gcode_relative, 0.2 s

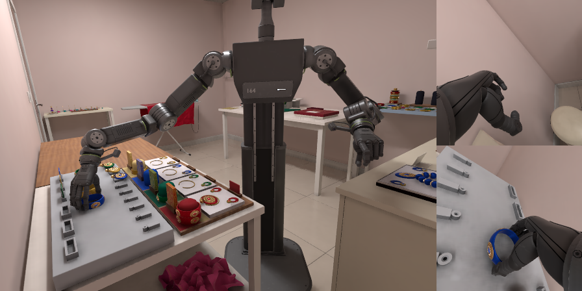R 457 -589 15, 0 1 -100, 100 7 0, 73, tips 13 -3 104, 18 82 105, 3 82 105, -10 82 102, -24 84 88. L 454 230 124, 37 -6 -93, -91 16 -37, 32, tips 13 -9 91, 13 -70 92, 6 -37 62, -8 -34 55, -18 -33 49. Base. Camera 1123 -86 378, -96 -12 -27, -11 99 -5

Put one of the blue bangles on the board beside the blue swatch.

T1 G91 G1 X0.0 Y0.0 Z0.0 A0.0 B0.0 C0.0 S56.8
T1 M100 (thumb) 0.1 -2.1 -0.1
T1 M100 (index) 0.0 1.6 -0.2
T1 M100 (middle) 0.0 -2.9 0.0
T1 M100 (ring) 0.0 -3.0 0.0
T1 M100 (little) 0.0 -1.4 0.2
T2 G91 G1 X0.0 Y0.0 Z0.0 A0.0 B0.0 C0.0 S31.3
